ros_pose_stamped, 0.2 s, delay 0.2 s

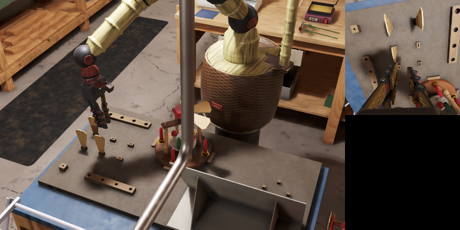R 728 -164 189, -2 15 -99, -99 -16 0, 22. Base. Camera 1538 907 1245, -59 -52 -62, -65 76 -3
pose: {position: {x: 0.7278, y: -0.1639, z: 0.1889}, orientation: {x: -0.760, y: 0.645, z: 0.058, w: 0.050}}
gripper: {position: 0.0220}
base: {forward: 0.0000, left: 0.0000, turn_left: 0.000}

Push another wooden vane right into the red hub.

pose: {position: {x: 0.7546, y: -0.1753, z: 0.1578}, orientation: {x: -0.802, y: 0.597, z: 0.005, w: 0.002}}
base: {forward: 0.0001, left: 0.0002, turn_left: 0.000}
